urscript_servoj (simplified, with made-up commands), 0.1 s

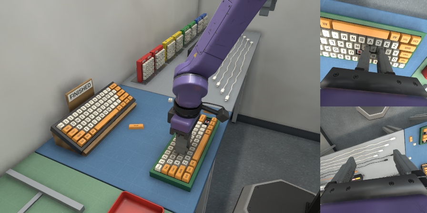R joints 145 31 70 114 105 101 -139, 351 -61 1146, 0 0 -100, 0 100 0, 94. L joints 144 21 -25 114 9 -28 -20, 402 441 863, 4 -2 -100, -12 99 -2, 22. Torso joints 742. Camera 196 877 1320, 45 -69 -56, -84 -54 0
right: servoj([2.5249, 0.5391, 1.2254, 1.9867, 1.8331, 1.7684, -2.4329])
right: rq_move(0)
left: servoj([2.5219, 0.3700, -0.4293, 1.9866, 0.1546, -0.4918, -0.3443])
left: rq_move(195)
set_torso([0.742])

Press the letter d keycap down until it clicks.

right: servoj([2.5280, 0.5407, 1.2267, 1.9865, 1.8340, 1.7718, -2.4349])
left: servoj([2.5776, 0.3556, -0.4322, 2.0013, 0.1603, -0.5482, -0.3390])
set_torso([0.741])
